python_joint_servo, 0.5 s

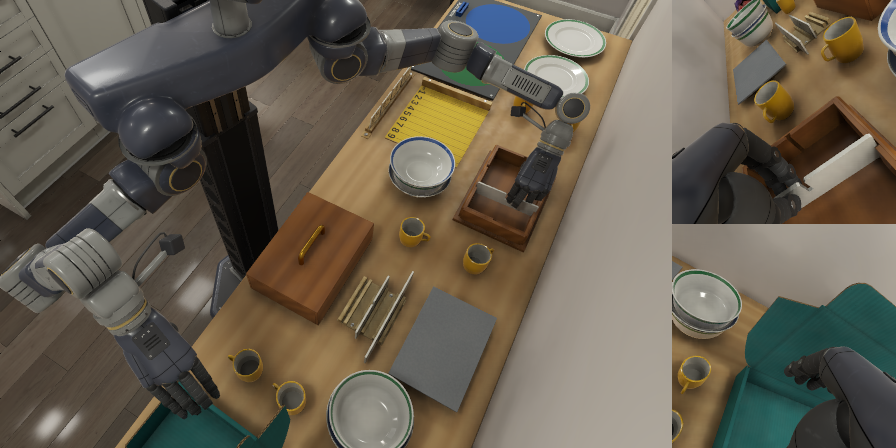R joints 90 75 -47 112 81 -100 12, 377 -401 1128, 0 0 -100, 100 0 0, 96, tips 15 -12 123, 21 106 124, 4 106 125, -13 107 122, -28 104 102. L joints 64 77 -86 51 119 -86 -92, 503 399 921, 1 -8 -100, -24 97 -8, 0, tips 16 -40 124, 24 -54 126, 7 -54 125, -10 -43 56, -22 -42 50. Torso joints 592. Base. Camera 690 -391 1877, -38 38 -84, 70 72 0
right.servo_j([1.571, 1.313, -0.812, 1.960, 1.417, -1.737, 0.210])
right.gripper.move(0.096)
right.move_thumb(0.015, -0.012, 0.123)
right.move_index(0.021, 0.106, 0.124)
right.move_middle(0.004, 0.106, 0.125)
right.move_ring(-0.013, 0.107, 0.122)
right.move_little(-0.028, 0.104, 0.102)
left.servo_j([1.116, 1.338, -1.497, 0.888, 2.074, -1.499, -1.614])
left.gripper.move(0.000)
left.move_thumb(0.016, -0.040, 0.124)
left.move_index(0.024, -0.054, 0.126)
left.move_middle(0.007, -0.054, 0.125)
left.move_ring(-0.010, -0.043, 0.056)
left.move_little(-0.022, -0.042, 0.050)
torso.move(0.592)
base.move(0.000, 0.000, 0.000)

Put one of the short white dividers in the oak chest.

right.servo_j([1.570, 1.314, -0.812, 1.960, 1.417, -1.737, 0.211])
left.servo_j([1.116, 1.305, -1.501, 0.883, 2.049, -1.476, -1.636])
left.move_thumb(0.017, -0.051, 0.120)
left.move_index(0.023, -0.049, 0.124)
left.move_middle(0.006, -0.048, 0.123)
left.move_little(-0.021, -0.041, 0.051)
